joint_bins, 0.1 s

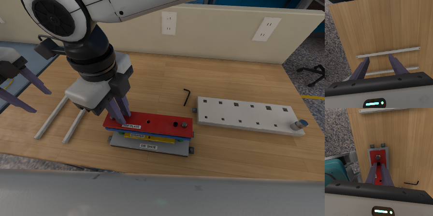R joints 118 -9 -100 91 118 -76 24, 317 121 136, 0 0 -100, 94 -34 0, 17. L joints 119 81 -117 102 -85 91 -76, 401 461 88, 0 0 -100, 99 -10 0, 73. Torso joints 342. Camera 141 2 449, 56 2 -83, 4 -100 0

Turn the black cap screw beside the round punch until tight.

123 127 131 126 123 123 94 35 128 128 128 128 128 128 128 145 129
